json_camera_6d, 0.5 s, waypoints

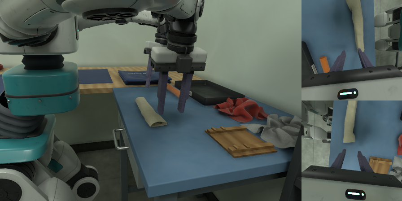R 57 21 554, -8 87 49, 97 -5 25, 49. L 18 -60 805, -17 96 20, -95 -11 -30, 51. Base. Camera 1087, 3 -95 -31
{"right": {"position": [0.057, 0.021, 0.554], "rotation": [-0.245, -0.492, 0.835, 0.966, -0.054, 0.252], "gripper": 0.049}, "left": {"position": [0.018, -0.060, 0.805], "rotation": [0.271, 0.244, -0.931, -0.947, -0.105, -0.303], "gripper": 0.051}, "base": [0.000, 0.000, 0.000]}

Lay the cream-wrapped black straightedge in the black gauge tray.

{"right": {"position": [0.087, 0.025, 0.522], "rotation": [-0.247, -0.474, 0.845, 0.966, -0.052, 0.253], "gripper": 0.046}, "left": {"position": [-0.001, -0.038, 0.755], "rotation": [0.255, 0.284, -0.924, -0.967, 0.052, -0.251], "gripper": 0.055}, "base": [0.000, 0.000, 0.000]}
